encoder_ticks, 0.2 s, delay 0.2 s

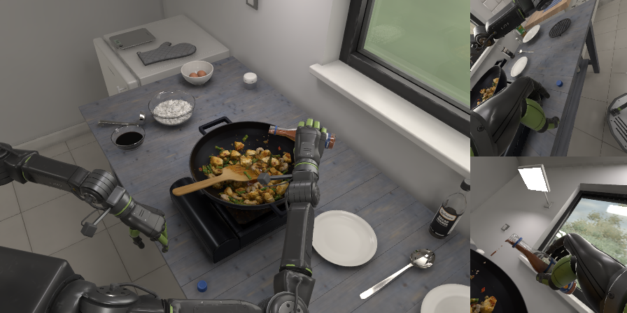R joints 40 64 -28 78 -135 0 -161, 663 -499 292, 89 -1 -47, 47 5 88, 37, tips 18 15 125, 21 68 126, 3 66 126, -12 65 121, -28 59 109. L joints 84 8 -89 107 -102 56 -169, 319 -155 135, -1 0 -100, -1 100 0, 30, tips 15 -16 124, 15 -78 125, 7 -44 74, -10 -40 66, -21 -39 59. Torso joints 459. Camera -163 -491 984, 70 16 -69, 22 -98 -1
2499,2774,1730,2937,513,2049,219,37,18,15,125,21,68,126,3,66,126,-12,65,121,-28,59,109,2999,2143,1039,3266,884,2681,125,30,15,-16,124,15,-78,125,7,-44,74,-10,-40,66,-21,-39,59,459

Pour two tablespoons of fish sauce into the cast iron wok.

2488,2769,1742,2937,519,2051,226,23,19,62,108,20,42,117,4,51,120,-12,62,120,-27,58,108,2999,2143,1039,3266,884,2681,125,30,15,-15,124,15,-78,125,6,-44,73,-10,-40,66,-21,-39,59,459
